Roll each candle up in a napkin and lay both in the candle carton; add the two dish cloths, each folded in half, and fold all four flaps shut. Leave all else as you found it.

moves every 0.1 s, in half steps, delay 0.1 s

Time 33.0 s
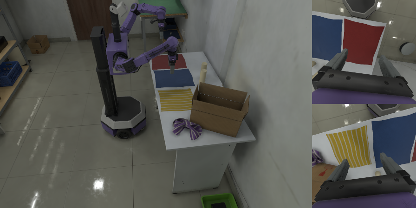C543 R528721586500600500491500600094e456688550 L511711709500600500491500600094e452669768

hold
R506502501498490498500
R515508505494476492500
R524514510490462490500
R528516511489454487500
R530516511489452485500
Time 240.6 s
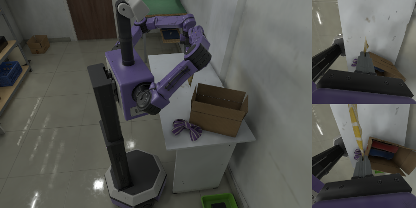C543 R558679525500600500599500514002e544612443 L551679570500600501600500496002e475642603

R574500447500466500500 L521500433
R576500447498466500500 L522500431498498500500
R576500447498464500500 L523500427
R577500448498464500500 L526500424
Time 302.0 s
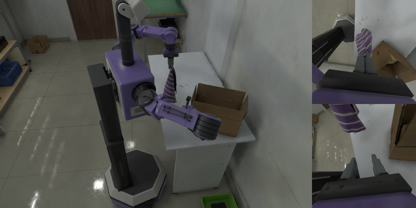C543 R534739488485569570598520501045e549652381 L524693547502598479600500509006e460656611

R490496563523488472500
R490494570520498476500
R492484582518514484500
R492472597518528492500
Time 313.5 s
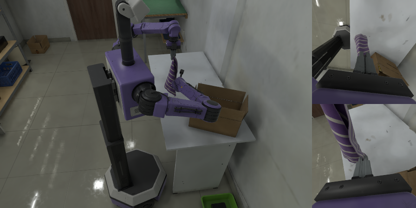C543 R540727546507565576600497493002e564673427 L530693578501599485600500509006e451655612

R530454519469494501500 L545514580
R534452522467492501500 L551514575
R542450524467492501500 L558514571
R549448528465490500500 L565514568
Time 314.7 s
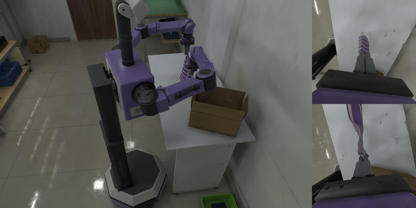C543 R563708555499593537600499506002e559647452 L559701608500600491600501509006e476654605

R593486513486496499500 L592522519
R592492511488498499500 L589522514
R568496507492498498500 L566516509
hold
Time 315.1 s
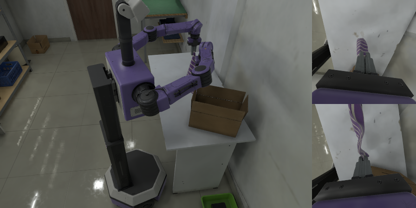C543 R577705558498595530600499508002e555648461 L573704612500600491600501509006e492654595

hold
L503500497
R498498500
hold
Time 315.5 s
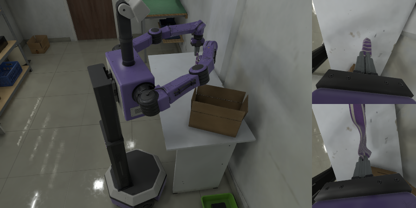C543 R582705558499596528600499508002e553649464 L578705612500600491600500509006e498655589

hold
R502500500500500502500
hold
L498498500
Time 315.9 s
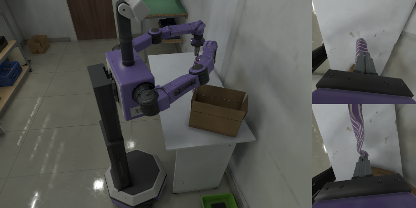C543 R582705558499596528600499508002e553649464 L578705612500600491600500509006e498655589

hold
hold
hold
hold
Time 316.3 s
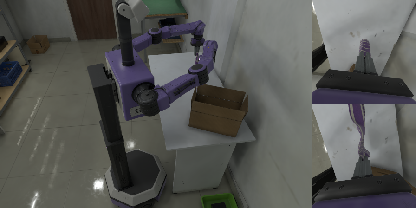C543 R582705558498596528600499508002e553649465 L578705612501600491600500509006e498655589

hold
hold
hold
hold
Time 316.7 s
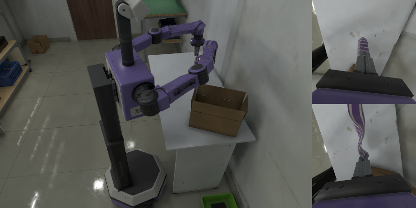C543 R582705558498596528600499508002e553649465 L578705612501600491600500509006e498655589

hold
hold
hold
hold
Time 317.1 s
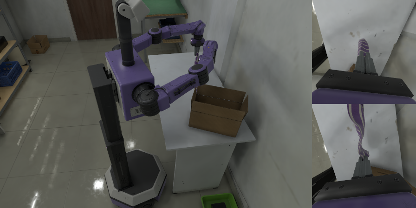C543 R582705558498596528600499508002e553649465 L578705612501600491600500509006e498655589

hold
hold
hold
hold
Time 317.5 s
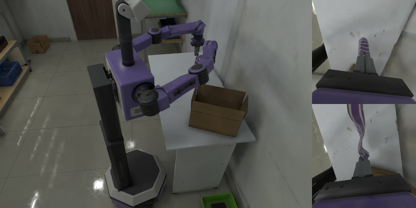C543 R582705558498596528600499508002e553649465 L578705612501600491600500509006e498655589

hold
hold
hold
hold
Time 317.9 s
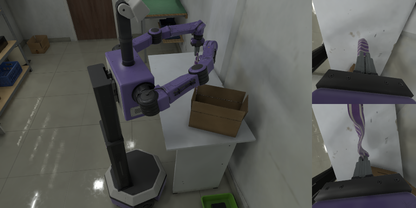C543 R582705558498596528600499508002e553649465 L578705612501600491600500509006e498655589

hold
hold
hold
hold
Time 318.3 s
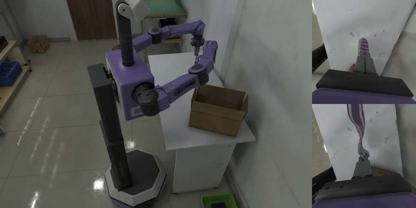C543 R582705558498596528600499508002e553649465 L578705612501600491600500509006e498655589

hold
hold
hold
hold
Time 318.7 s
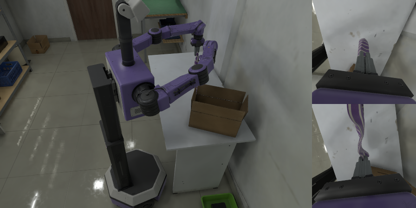C543 R582705558498596528600499508002e553649465 L578705612501600491600500509006e498655589

hold
hold
hold
hold
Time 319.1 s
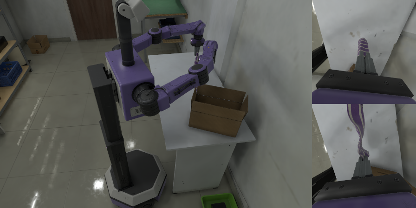C543 R582705558498596528600499508002e553649465 L578705612501600491600500509006e498655589

hold
hold
hold
hold
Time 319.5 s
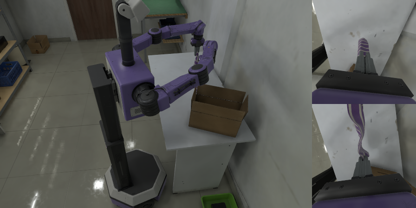C543 R582705558498596528600499508002e553649465 L578705612501600491600500509006e498655589

hold
hold
hold
hold
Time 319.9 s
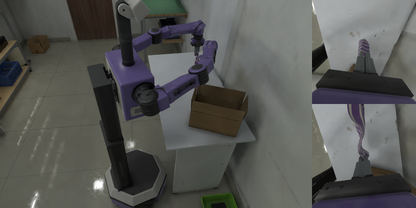C543 R582705558498596528600499508002e553649465 L578705612501600491600500509006e498655589

hold
hold
hold
hold
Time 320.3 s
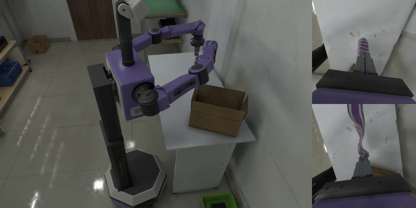C543 R582705558498596528600499508002e553649465 L578705612501600491600500509006e498655589

hold
hold
hold
hold
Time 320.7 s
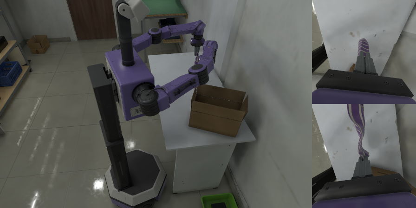C543 R582705558498596528600499508002e553649465 L578705612501600491600500509006e498655589

hold
hold
hold
hold
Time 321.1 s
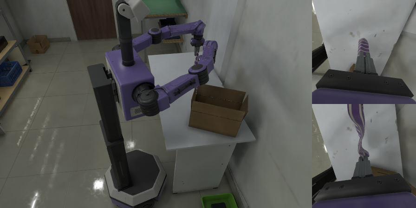C543 R582705558498596528600499508002e553649465 L578705612501600491600500509006e498655589

hold
hold
hold
hold
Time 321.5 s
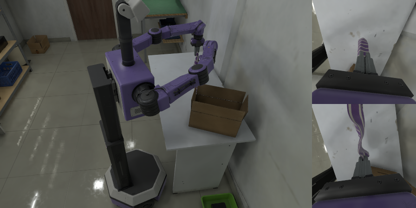C543 R582705558498596528600499508002e553649465 L578705612501600491600500509006e498655589

hold
hold
hold
hold
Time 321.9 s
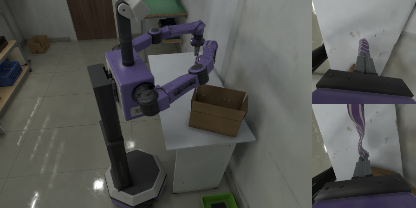C543 R582705558498596528600499508002e553649465 L578705612501600491600500509006e498655589

hold
hold
hold
hold
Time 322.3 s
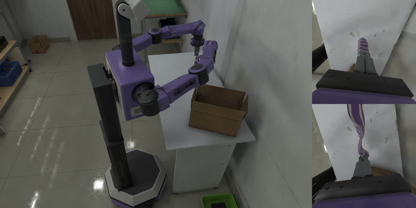C543 R582705558498596528600499508002e553649465 L578705612501600491600500509006e498655589

hold
hold
hold
hold
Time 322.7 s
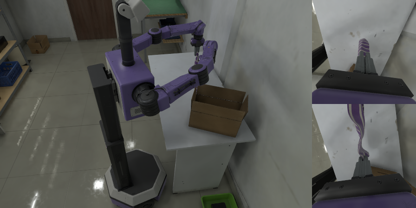C543 R582705558498596528600499508002e553649465 L578705612501600491600500509006e498655589

hold
hold
hold
hold
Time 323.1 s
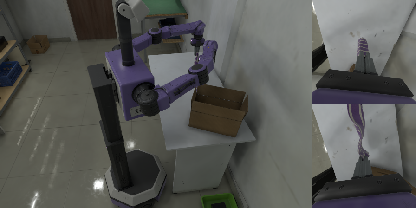C543 R582705558498596528600499508002e553649465 L578705612501600491600500509006e498655589

hold
hold
hold
hold
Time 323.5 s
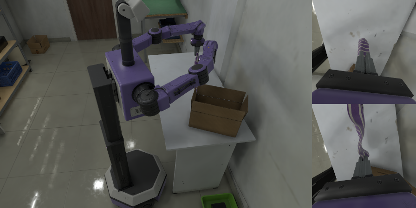C543 R582705558498596528600499508002e553649465 L578705612501600491600500509006e498655589

hold
hold
hold
hold
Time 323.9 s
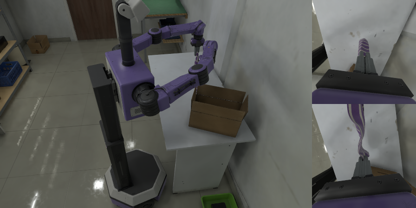C543 R582705558498596528600499508002e553649465 L578705612501600491600500509006e498655589

hold
hold
hold
hold
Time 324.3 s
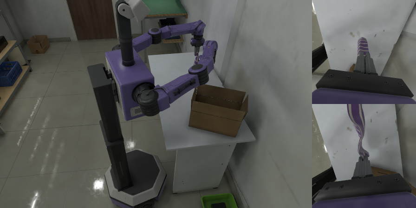C543 R582705558498596528600499508002e553649465 L578705612501600491600500509006e498655589

hold
hold
hold
hold
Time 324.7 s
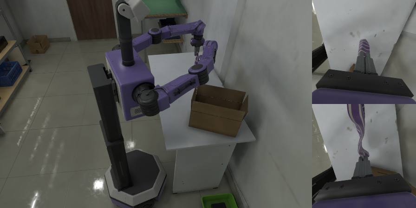C543 R582705558498596528600499508002e553649465 L578705612501600491600500509006e498655589

hold
hold
hold
hold
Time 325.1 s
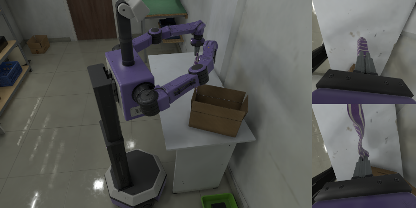C543 R582705558498596528600499508002e553649465 L578705612501600491600500509006e498655589

hold
hold
hold
hold
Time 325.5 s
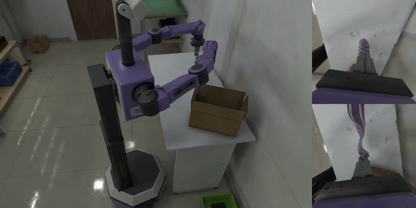C543 R582705558498596528600499508002e553649465 L578705612501600491600500509006e498655589

hold
hold
hold
hold
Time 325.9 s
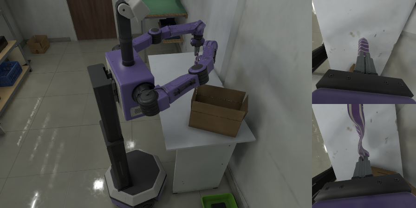C543 R582705558498596528600499508002e553649465 L578705612501600491600500509006e498655589

hold
hold
hold
hold
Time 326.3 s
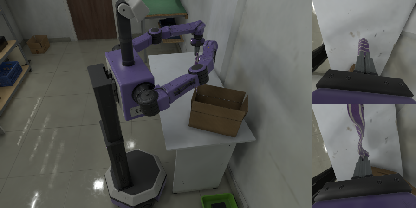C543 R582705558498596528600499508002e553649465 L578705612501600491600500509006e498655589

hold
hold
hold
hold
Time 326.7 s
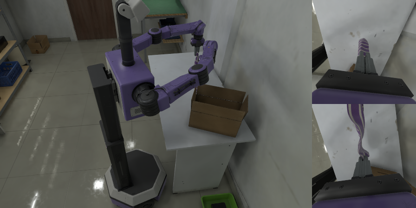C543 R582705558498596528600499508002e553649465 L578705612501600491600500509006e498655589

hold
hold
hold
hold
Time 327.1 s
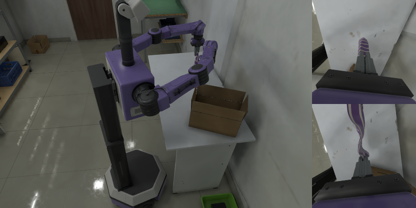C543 R582705558498596528600499508002e553649465 L578705612501600491600500509006e498655589

hold
hold
hold
hold
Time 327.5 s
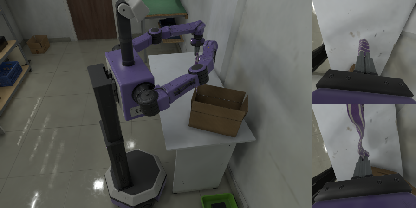C543 R582705558498596528600499508002e553649465 L578705612501600491600500509006e498655589

hold
hold
hold
hold
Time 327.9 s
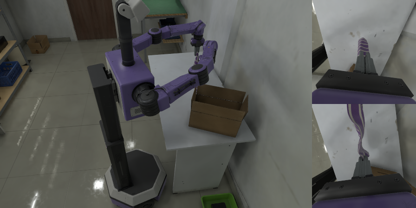C543 R582705558498596528600499508002e553649465 L578705612501600491600500509006e498655589

hold
hold
hold
hold
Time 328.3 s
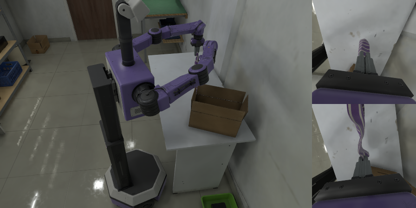C543 R582705558498596528600499508002e553649465 L578705612501600491600500509006e498655589

hold
hold
hold
hold
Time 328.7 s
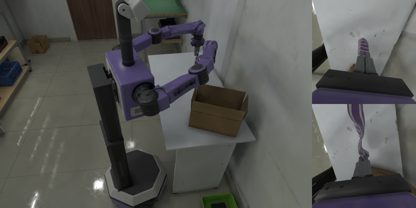C543 R582705558498596528600499508002e553649465 L578705612501600491600500509006e498655589

hold
hold
hold
hold
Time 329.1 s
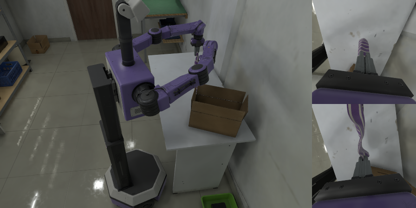C543 R582705558498596528600499508002e553649465 L578705612501600491600500509006e498655589

hold
hold
hold
hold
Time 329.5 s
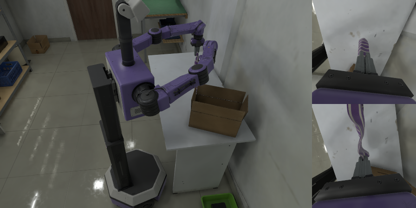C543 R582705558498596528600499508002e553649465 L578705612501600491600500509006e498655589

hold
hold
hold
hold
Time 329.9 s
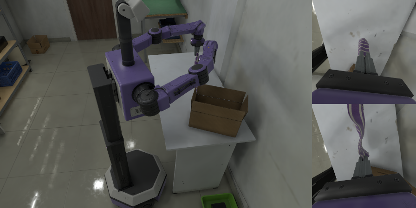C543 R582705558498596528600499508002e553649465 L578705612501600491600500509006e498655589

hold
hold
hold
hold
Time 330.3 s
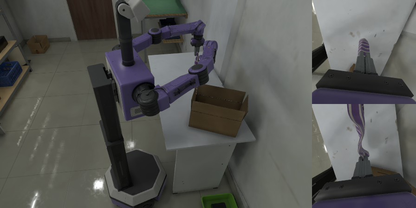C543 R582705558498596528600499508002e553649465 L578705612501600491600500509006e498655589

hold
hold
hold
hold
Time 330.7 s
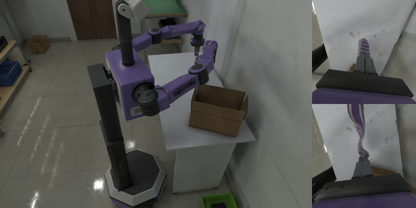C543 R582705558498596528600499508002e553649465 L578705612501600491600500509006e498655589

hold
R498500498498500500500 L500500500502500500500
R498500491491500496500 L498500500509500498500
R497502485481500492500 L498502498515500495500
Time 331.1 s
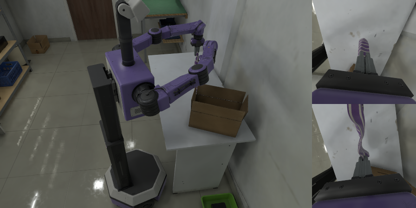C543 R582705558498596528600499508002e553649465 L578705612500600491600500509006e498655589

R498502481474502490500 L497502497520500492500
R496502481470502487500 L495502497523498491500
R496502481470502487500 L495502497525498491500
R497502479470502487500 L495502497525498491500
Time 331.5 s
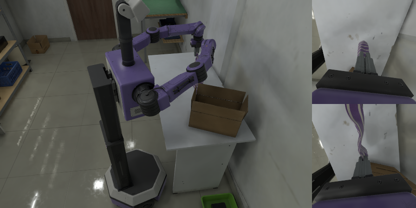C543 R582706556503599517600496508002e550648468 L577706612503600501600497509006e493655594

R497502477470502489500 L497502495525500491500
R499502477470502489500 L497502495525500491500
R497502477470502487500 L497502497525498491500
R496502481472502488500 L495502497524498493500
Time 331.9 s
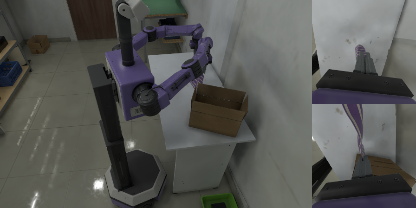C543 R582706552509600501599491508002e545647474 L577706611508599514599491509006e488655598

R497500485479502491500 L496500499517498496500
hold
hold
R500500498498500500500
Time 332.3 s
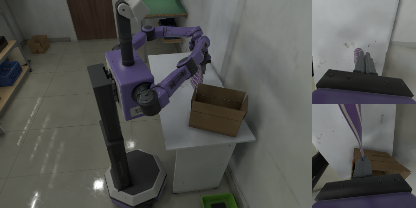C543 R581706550514598488599487508002e540648479 L576706611511596525599487508006e486654599

hold
hold
hold
hold
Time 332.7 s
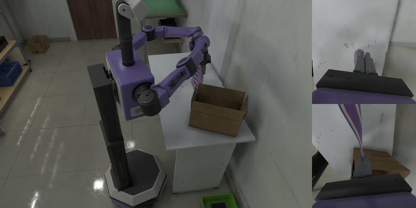C543 R581706550514598488599487508002e540648480 L576706611511596525599487508006e486654599

hold
hold
hold
hold
